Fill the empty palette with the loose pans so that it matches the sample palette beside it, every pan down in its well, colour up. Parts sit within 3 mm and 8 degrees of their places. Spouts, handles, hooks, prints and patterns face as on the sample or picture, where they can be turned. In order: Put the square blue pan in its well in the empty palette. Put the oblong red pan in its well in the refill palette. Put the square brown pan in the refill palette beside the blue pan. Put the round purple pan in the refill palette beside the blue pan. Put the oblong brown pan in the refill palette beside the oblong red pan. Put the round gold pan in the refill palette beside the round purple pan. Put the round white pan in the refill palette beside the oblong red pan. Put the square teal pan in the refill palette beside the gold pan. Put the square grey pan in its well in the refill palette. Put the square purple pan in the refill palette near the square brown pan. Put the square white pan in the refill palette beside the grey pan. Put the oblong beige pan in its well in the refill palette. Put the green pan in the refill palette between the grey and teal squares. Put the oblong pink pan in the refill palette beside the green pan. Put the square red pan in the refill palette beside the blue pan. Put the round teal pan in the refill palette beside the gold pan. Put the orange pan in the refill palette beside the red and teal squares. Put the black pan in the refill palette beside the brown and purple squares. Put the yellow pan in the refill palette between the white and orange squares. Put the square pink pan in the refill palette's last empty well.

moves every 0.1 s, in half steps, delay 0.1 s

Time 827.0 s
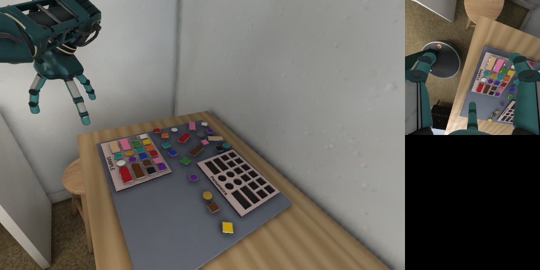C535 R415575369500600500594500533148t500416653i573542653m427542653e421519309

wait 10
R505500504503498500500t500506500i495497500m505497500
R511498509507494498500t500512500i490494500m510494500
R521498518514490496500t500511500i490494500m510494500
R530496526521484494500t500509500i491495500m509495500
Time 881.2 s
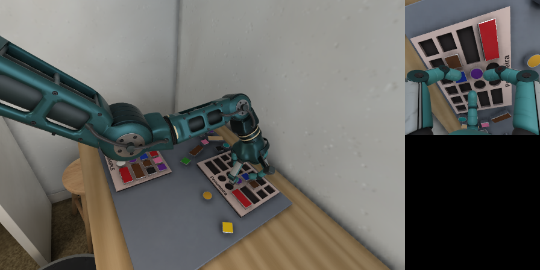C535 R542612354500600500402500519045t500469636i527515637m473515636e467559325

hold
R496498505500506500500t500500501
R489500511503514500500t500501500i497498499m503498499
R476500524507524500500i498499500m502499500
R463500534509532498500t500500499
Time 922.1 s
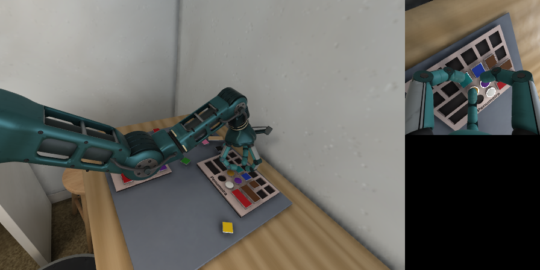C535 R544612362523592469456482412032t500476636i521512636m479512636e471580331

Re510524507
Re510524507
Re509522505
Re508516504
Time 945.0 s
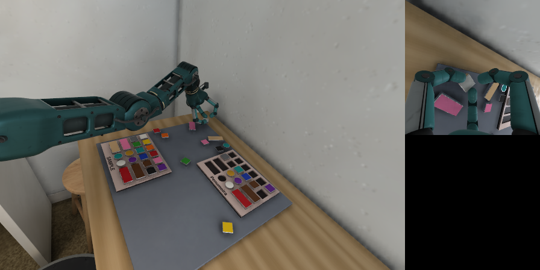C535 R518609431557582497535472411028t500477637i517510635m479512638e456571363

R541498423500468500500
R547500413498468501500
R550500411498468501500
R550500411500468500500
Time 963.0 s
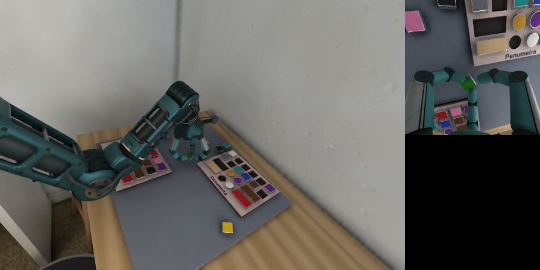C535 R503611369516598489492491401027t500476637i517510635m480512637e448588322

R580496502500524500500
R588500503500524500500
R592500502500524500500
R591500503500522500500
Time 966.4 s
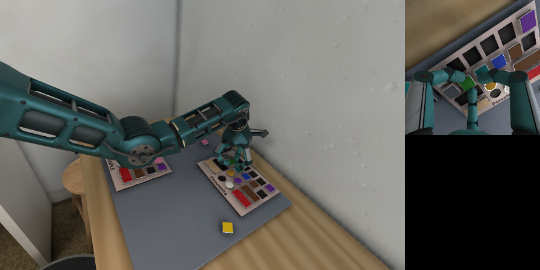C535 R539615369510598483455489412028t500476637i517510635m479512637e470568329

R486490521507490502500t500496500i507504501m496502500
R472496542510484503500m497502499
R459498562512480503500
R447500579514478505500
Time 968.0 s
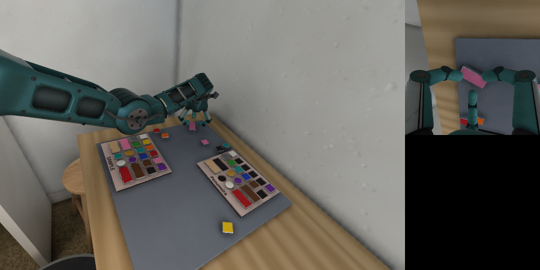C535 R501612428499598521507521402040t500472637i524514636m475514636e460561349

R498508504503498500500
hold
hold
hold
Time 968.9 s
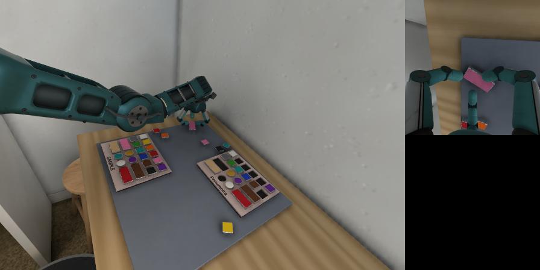C535 R499615430498597523510523403040t500472637i524514636m475514636e460560349

R500508500
R500502500
hold
hold
Rt500505500i498499500m502499500
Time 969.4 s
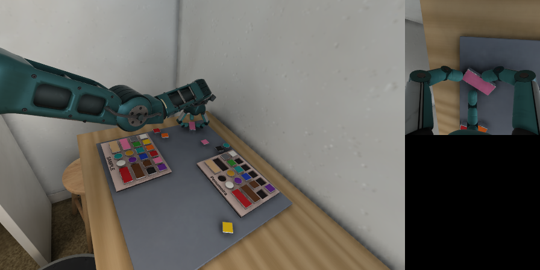C535 R499617430498597523510523403040t500472637i524514636m475514636e460560350

Rt500507500i496498500m504498500
Rm504498500
Ri496498500m504498500
Rt500499499i498499499m502499499
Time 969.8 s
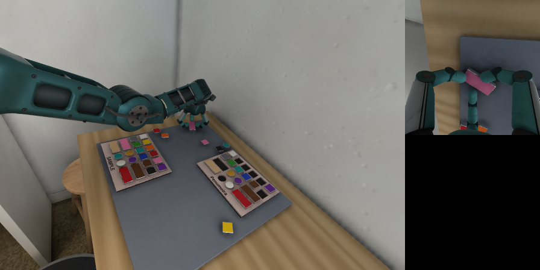C535 R499617430498597523510523403031t500478637i521512636m478512636e460560350

Rt500500499i497499499m502499499
Rt500499499i499499499
Rt500501500i497498499m503498499
R500494500t500501500
R500486500
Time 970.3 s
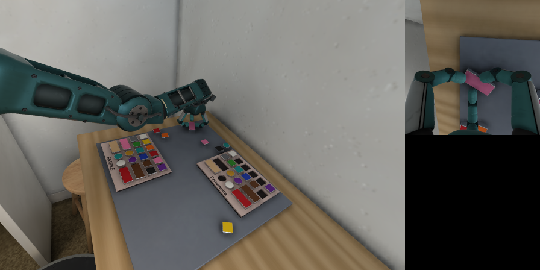C535 R499617430498597523510523403030t500478636i520512637m479512637e460560350

R500476500
R502472499
R504476489500496500500t500499501i499499500m502499500
R509484478500492500500m503499500
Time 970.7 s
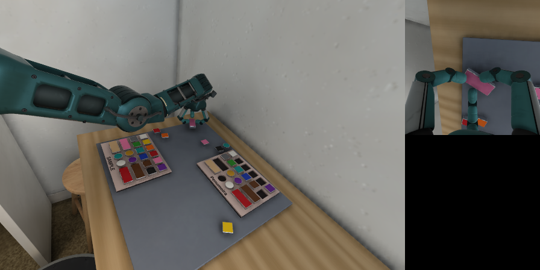C535 R500612430498597523511523403029t500479636i520512637m479512637e460560349

R519492460500488500500i498499499m503498499
R529494442500484500500
R537496426498482501500
R539498417498480501500i497498498m503498498
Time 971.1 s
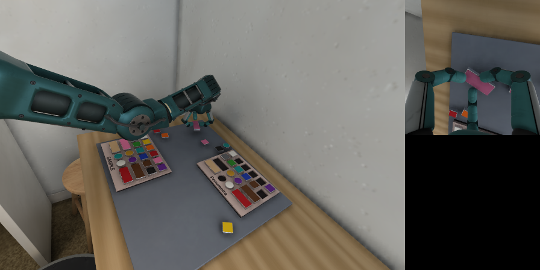C535 R504610420496597522520523405029t500478637i520512637m480512637e463562345

R541500413500480500500
R541500413500482500500m504498498
R541500413498482501500
R540500411498482501500i496498498
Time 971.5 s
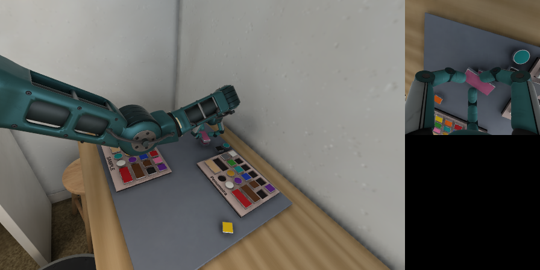C535 R513610401493597522534523409029t500478637i520512637m480512637e469565336

R541500413498482501500m505497497
R541500413500480500500i496497497
R537498421500480500500
R532498433498482501500i495497497
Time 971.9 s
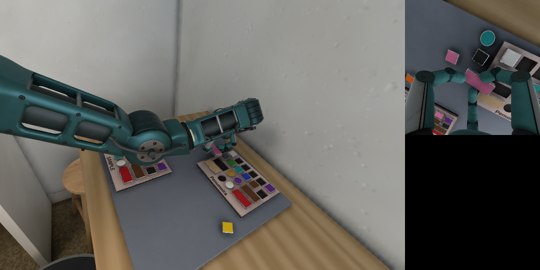C535 R522610382490597520546523414029t500478637i520512637m480512637e476563327

R522498453498486501500m505497496
R514500472500490500500m506497496
R506510488i494497497
R500520497i494497496
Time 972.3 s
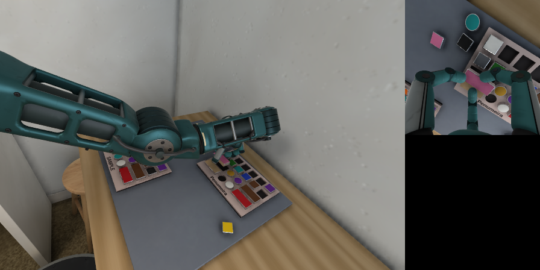C535 R526610373487597519554523419029t500478637i520512637m480512637e481558323

R500520500m506496496
R500512500i493496496
Rm507496496
Ri493496496
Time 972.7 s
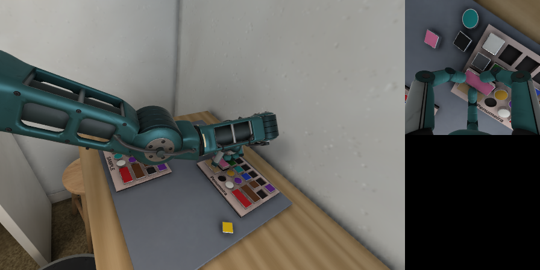C535 R526613373487597519554523419029t500478637i520512637m480512637e482557323

hold
Ri492496495m507496495
Rm508496495
hold
Ri492495495
Rm508495495
Ri491495495
R502500499500498503500m509495495
R502500499501496504500
R502502499502498503500i490494494
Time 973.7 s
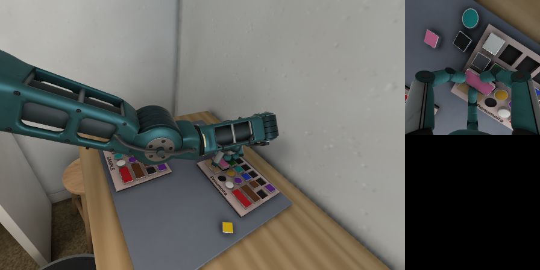C535 R526614373487597519554523419029t500478637i521512637m480512637e482556323

R502508499m509495494
R500508500m510494494
R500504500
hold
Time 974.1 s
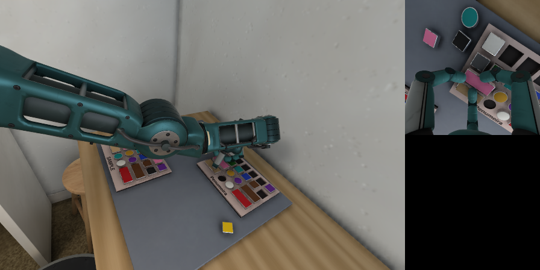C535 R526615373485597520555525420029t500478637i520512637m480512637e484553323

Ri489494494
Ri489494493
Rm511494493
Ri489493493
hold
Rt500497500i491495493m509495493
hold
Rm508495493
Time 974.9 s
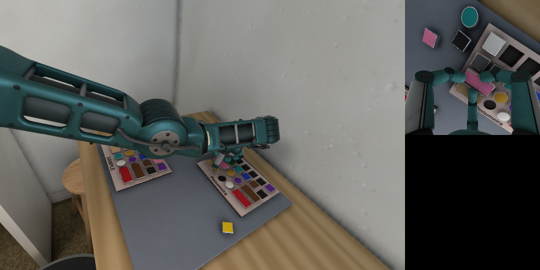C535 R526615373485597520555525420030t500476637i520512637m480512637e484553323

hold
Ri492495493
R500496500
R500490500m508496495
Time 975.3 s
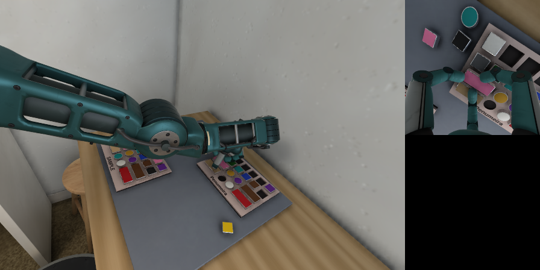C535 R526615373485597520555525420032t500475637i521512636m479512636e484553323

R500486500
R500486500
Ri493496495m507496495
R500496500
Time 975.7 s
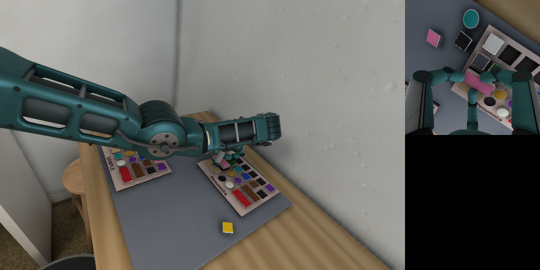C535 R526612373485597520555525420032t500475637i520512635m479512636e483554323

Ri493496496
Rm507496496
Ri494496497
hold
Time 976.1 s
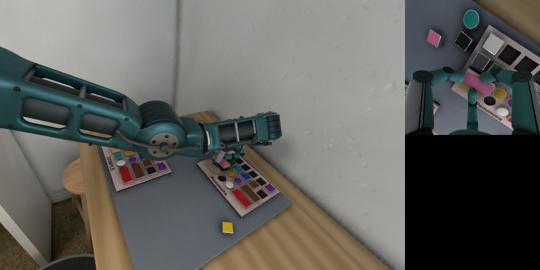C535 R526612373485597520555525420032t500475637i520512635m479512636e483554323

R500500500
R500502500498502501500i494497498
R500506500498502504500
R501506502498502504500m506496497
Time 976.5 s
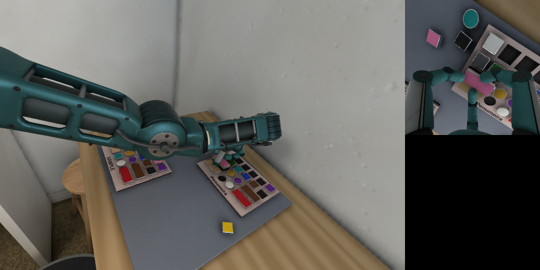C535 R526613373484597519554525419032t500475637i521512636m479512636e483554323

R501506502500502503500
R500508500498502501500i495497497
R500508500m505497497
R500506500
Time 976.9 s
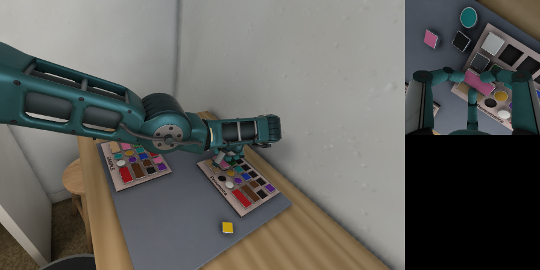C535 R526614373483597519552525418032t500475637i521512636m480512636e485551323

Rm505497498
R500502500m504497498
hold
R500500500
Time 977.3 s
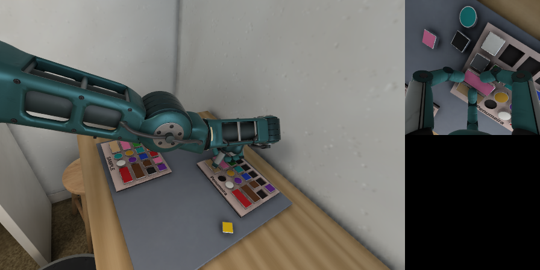C535 R526615373483597519552525418032t500475637i521512636m480512636e485550324

Ri496498497m504498498
hold
hold
Ri496498498m503498498
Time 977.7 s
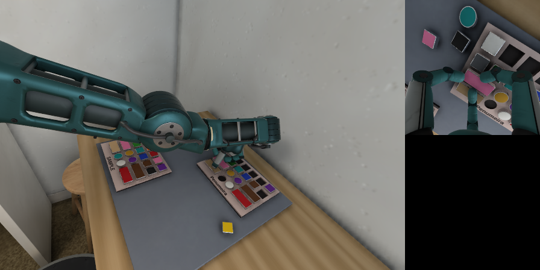C535 R526615373483597518552525418032t500475637i521512636m479512636e485550324

hold
Rt500498500i499499498m501499498
Rm501500498
Ri500500499
Rm500500499
R500498500m499500500
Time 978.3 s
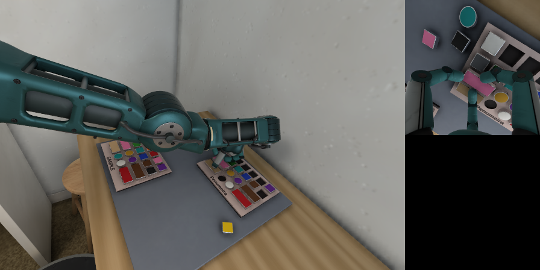C535 R526615373483597518552525418033t500473637i521512635m479512635e485550324

R500494500i501500500
R500490500i502501501m498501501
R500486500
R500488500m498501501
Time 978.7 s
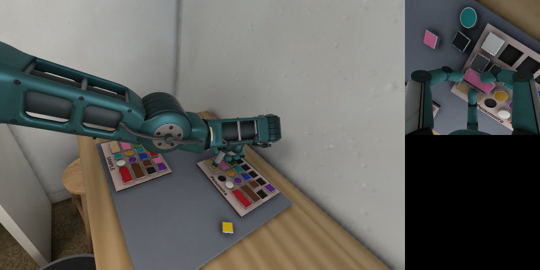C535 R526614373483597518552525418034t500473637i521512635m478512635e485551323

R500494500i501501501
hold
R500498500
hold
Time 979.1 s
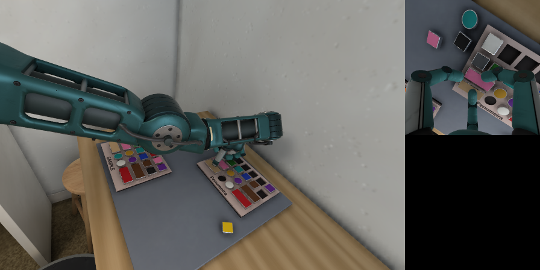C535 R526612373483597518552525418037t500473637i523513636m477513636e485551323

hold
R489500506500498497500t500499500i501501500m499501501
R477500516499494496500
R455502530497488490500
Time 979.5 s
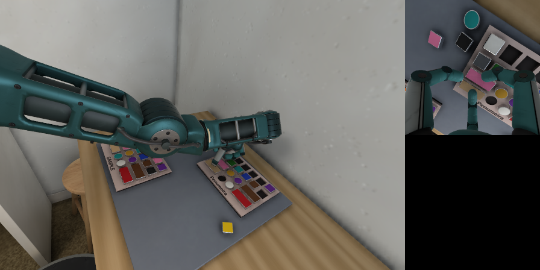C535 R525612374484597518553524419038t500472637i524514636m476514636e484553323

R436500542496486485500
R418502551496484485500
R410500557496484485500
R408500561496484485500
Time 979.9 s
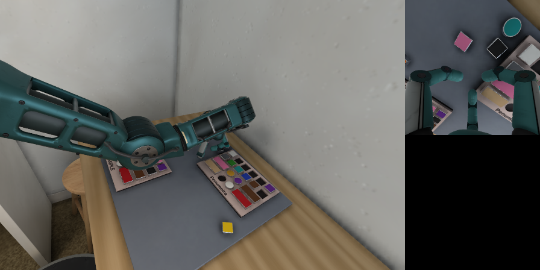C535 R511612383492599514564516425039t500472637i524514636m476514637e472567327

R408500561496484485500
R406500562496484485500
R407500559496484485500
R407500559496484485500
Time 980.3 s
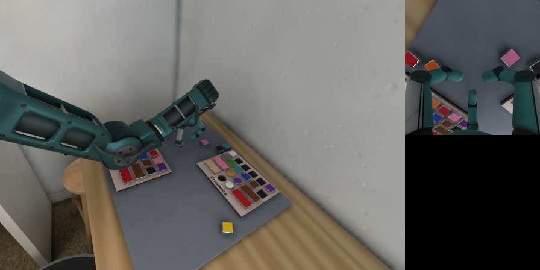C535 R491612396502599511574506433039t500472637i524514636m476514637e458575334

R410500560498482484500
R416500555498482484500
R427500546497484487500
R449502532497488490500
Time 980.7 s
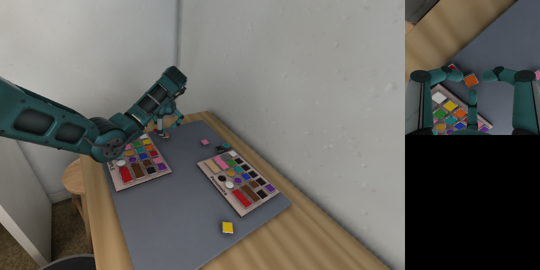C535 R472612408513599509582495443039t500472637i524514636m476514637e446578341

R469502519498492494500
R487504510500496497500
R497506502
R502506499500500500500
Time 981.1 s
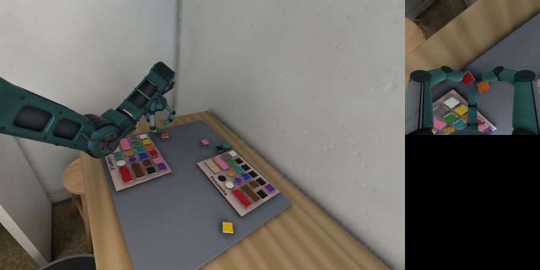C535 R467613412517598509584491447039t500472637i524514636m476514637e441578344

hold
hold
hold
hold
R500512500
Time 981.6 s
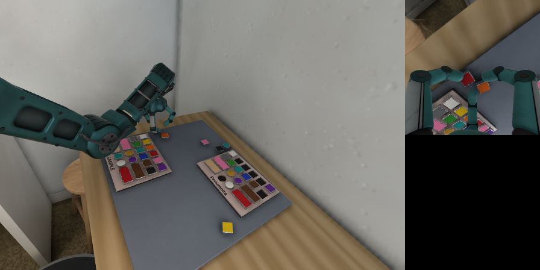C535 R467614412517598509584491447039t500472637i524514636m476514637e441578344

R500522500
R500518500
R501508502
hold
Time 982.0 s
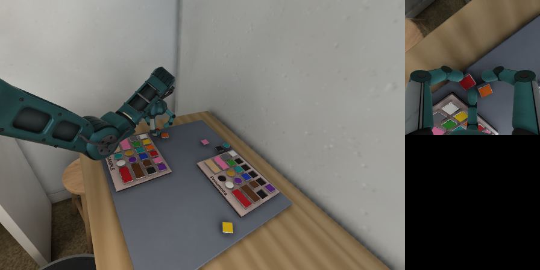C535 R467617412517598509584491447039t500472637i524514636m476514637e441579343

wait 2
Rt500506500i495497500m505497500
Rt500512500i490494500m510494500
Rt500512500i490494500m511494500
Rt500500499i499499499m502499498
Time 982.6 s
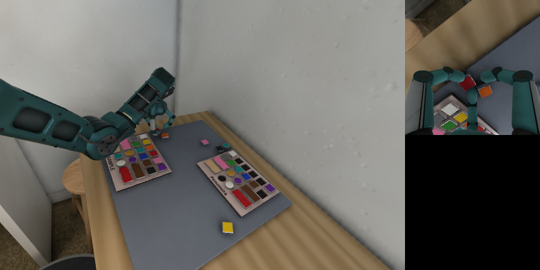C535 R467617412517598509584491447030t500477637i520512637m479512637e441579343

Rt500499496i502501498m504498495
hold
Rt500501498
Rm502499499
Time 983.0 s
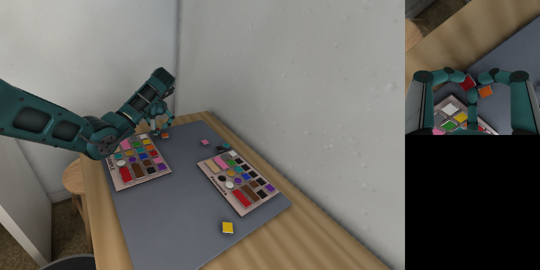C535 R467617412517598509584491447029t500476636i518510635m480512636e441579343

R499494498
R499486498
R500476500
R503472500
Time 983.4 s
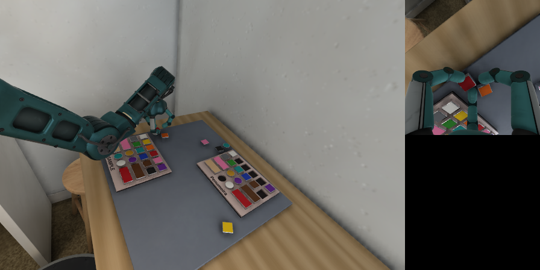C535 R467616412517598509584491447029t500476636i518511635m480512636e441579343

R509476495500508500500
R521482489500516500500
R542490475500526500500
R563496464500534500500
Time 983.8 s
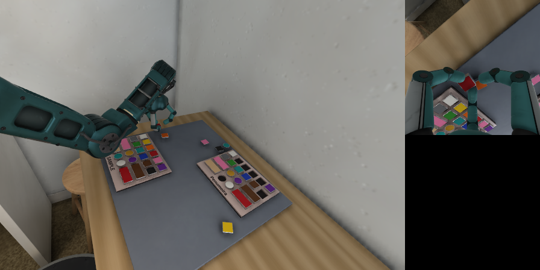C535 R469611411517598508581491442029t500476636i518511635m480512636e442578344

R580498453500540500500
R588498447500540500500
R593500446499540498500
R592500446499540498500
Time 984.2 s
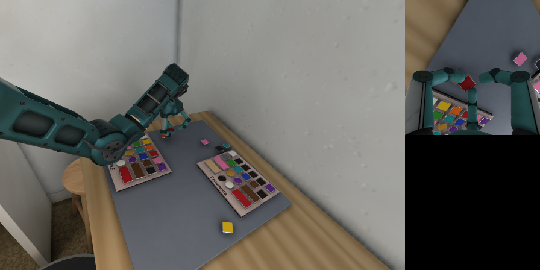C535 R485610401518598503562491422029t500476636i518511635m480512636e448579339

R592500446500540500500
R592500446500540500500
R594500448499540498500
R594500448499538498500
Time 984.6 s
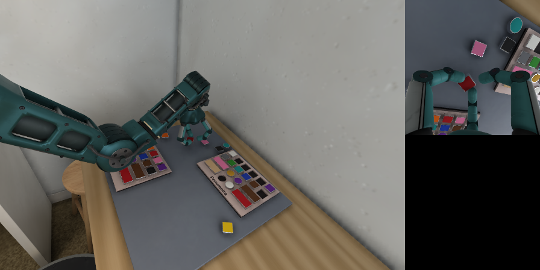C535 R505610390518598497537491407029t500476636i518511635m480512636e456577334

R593500446500538500500m501498499
R593498446502540499500
R593500446500540497500m501498499
R593500446499540498500m501498499
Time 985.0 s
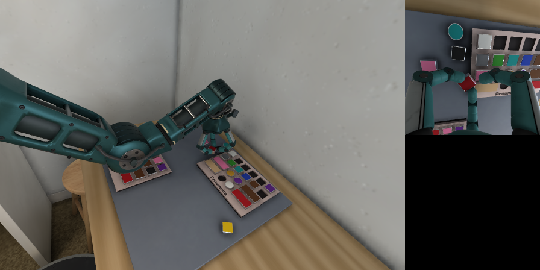C535 R525610378516598492508491401029t500476636i518511635m480512636e465573330

R593498446499540498500m501498499
R591498448500540497500t500503499i499500500m502497499
R585500452500540497500m502497499
R572498459500536500500m502497498
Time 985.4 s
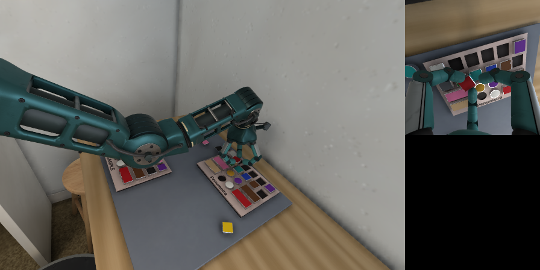C535 R545610366514598487478490403029t500476636i518511635m480512637e475564327

R551498471500528500500m502497498
R531500481500520497500m502497498
R512512493500510497500m502497498
R504520499m502497498
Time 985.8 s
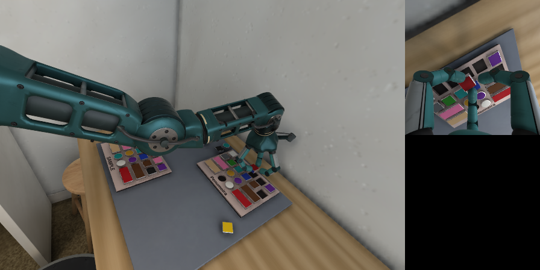C535 R556610359510598484457490410029t500476636i518510635m480512637e482554325

R501518502m502497498
R500510503m502497498
R498504501m502497498
Rm502497499
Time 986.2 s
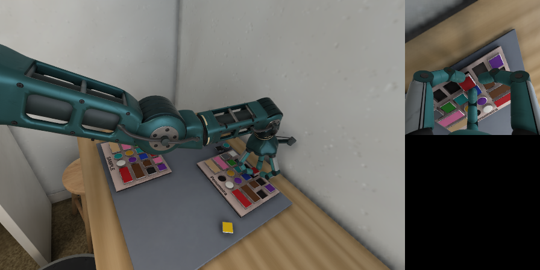C535 R557613359511598484456490411029t500476636i518510635m480512636e483553326

Rm502497499
Rm502497499
Rm502497498
Rm502497498
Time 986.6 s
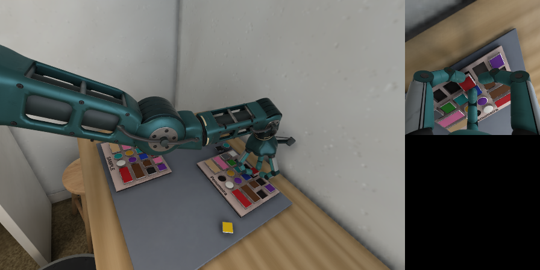C535 R557614359511598484456490411029t500476636i518510635m479512637e483554325

Rm502497498
Rm502497498
Rm502497498
R503502500m502497498
